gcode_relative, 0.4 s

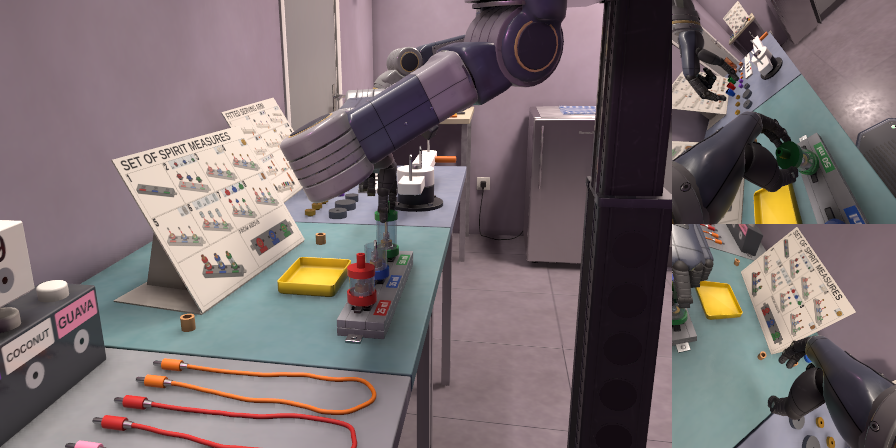R 393 -268 183, 0 0 -100, 82 57 0, 53, tips 15 13 124, 24 80 125, 6 81 125, -10 40 66, -22 39 59. L 301 -34 125, 0 1 -100, -6 100 1, 36, tips 15 -21 124, 24 -72 125, 6 -71 125, -10 -41 57, -22 -41 52. Base. Camera 98 1115 447, 24 -93 -28, -97 -24 -4

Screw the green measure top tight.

T1 G91 G1 X0.0 Y0.0 Z0.0 A0.0 B0.0 C0.0 S53.0
T2 G91 G1 X-0.7 Y-0.1 Z0.3 A-0.5 B0.2 C-28.5 S21.0
T2 M100 (thumb) -0.6 4.3 2.2
T2 M100 (index) 0.2 -1.7 -0.1
T2 M100 (middle) 0.0 -1.5 0.9
T2 M100 (ring) 0.1 -2.4 -1.1
T2 M100 (little) -0.2 -0.4 -1.0
